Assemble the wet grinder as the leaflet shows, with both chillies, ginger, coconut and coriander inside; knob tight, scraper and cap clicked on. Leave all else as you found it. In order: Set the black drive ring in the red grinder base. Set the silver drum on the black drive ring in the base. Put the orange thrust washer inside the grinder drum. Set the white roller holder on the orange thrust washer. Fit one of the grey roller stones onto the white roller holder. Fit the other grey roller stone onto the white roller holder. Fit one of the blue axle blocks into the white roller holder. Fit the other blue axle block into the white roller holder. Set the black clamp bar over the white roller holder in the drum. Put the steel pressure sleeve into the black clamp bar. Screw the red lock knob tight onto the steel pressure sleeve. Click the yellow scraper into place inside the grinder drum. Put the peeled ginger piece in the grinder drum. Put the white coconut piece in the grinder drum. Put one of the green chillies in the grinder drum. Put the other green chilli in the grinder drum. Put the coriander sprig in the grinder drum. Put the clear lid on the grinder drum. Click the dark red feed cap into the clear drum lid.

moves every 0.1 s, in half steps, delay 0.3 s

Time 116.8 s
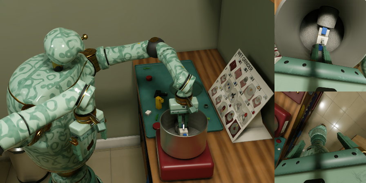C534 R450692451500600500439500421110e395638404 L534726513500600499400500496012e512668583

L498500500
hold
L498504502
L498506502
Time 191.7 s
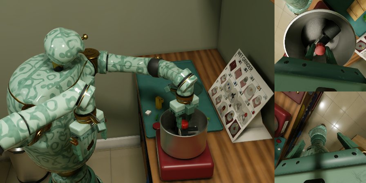C534 R450692451500600500439500421110e395638404 L534720507500600500587500550034e512687573

L500500498
hold
hold
L500500500500500500500
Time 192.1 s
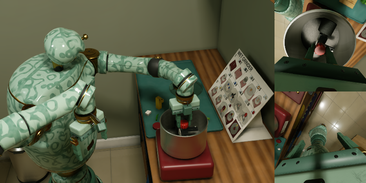C534 R450692451500600500439500421110e395638404 L534720508500600501598499519034e512687573

hold
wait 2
L500500500500500500513
hold
hold
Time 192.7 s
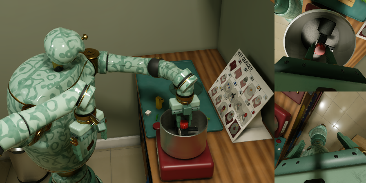C534 R450692451500600500439500421110e395638404 L534720508500600501599500517034e512687573

hold
L498486500500502500500
L498456498500504500500e502454502
L498434506500496500500e502432508
L495434524500474500500
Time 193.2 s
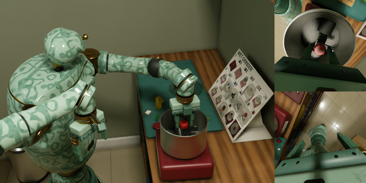C534 R450692451500600500439500421110e395638404 L535720508500600501599500517047e512688573

L489452542500454500500
L486476557500438500500
L484492563500430502500
L482498567500426502500
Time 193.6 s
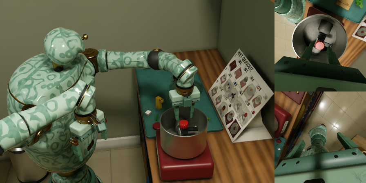C534 R450692451500600500439500421110e395637404 L534709509500600501597499523047e512676575

L482500567500426500507
L484500567500426500500
L484500567500426502500
L484500567502426502500
